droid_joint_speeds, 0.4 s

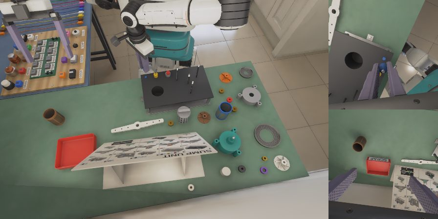R joints 151 75 -112 116 -72 91 -154, 418 -321 1124, 46 14 -88, -30 95 0, 128. L joints 120 5 -98 113 -63 76 62, 277 -38 951, 0 2 -100, -64 -77 -1, 19. Torso joints 302. Base. Camera 769 166 1572, -43 -11 -90, -18 98 -3

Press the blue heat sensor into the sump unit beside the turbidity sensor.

[0.00, 0.00, 0.00, 0.00, 0.00, 0.00, 0.00, 0.00, -0.13, -0.09, -0.18, 0.04, -0.21, -0.18, 0.10, 1.00, 0.000, 0.000, 0.000, 0.000]
